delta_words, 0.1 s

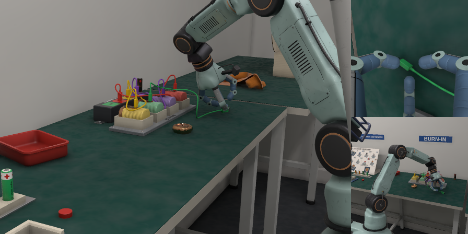R 163 351 1486, 47 84 28, -71 55 -44, 33, tips 0 -25 132, 21 12 133, -21 12 132. Base. Camera 381, 1 26 97, 100 -3 0

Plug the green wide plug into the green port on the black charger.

R left 1 down 3 away 2 tipaway 0 close 6t500506500i496498500m504498500 B500500500
